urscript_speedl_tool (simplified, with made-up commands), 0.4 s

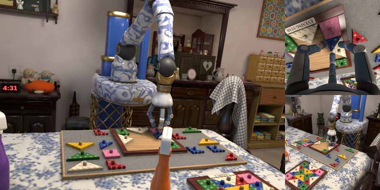R 106 324 990, 0 100 -1, 88 -1 -48, 35, tips 0 -26 146, 22 13 147, -22 13 146. Base. Camera 388, 2 20 98, 99 -10 0

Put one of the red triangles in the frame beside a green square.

speedl(in_tool([0.066, 0.083, -0.026, -0.01, -0.01, 0.66]), a=5)
rq_move(192)
set_thumb([0.000, 0.000, 0.000])
set_index([0.000, 0.000, 0.000])
set_middle([0.000, 0.000, 0.000])
set_base([0.000, 0.000, 0.000])
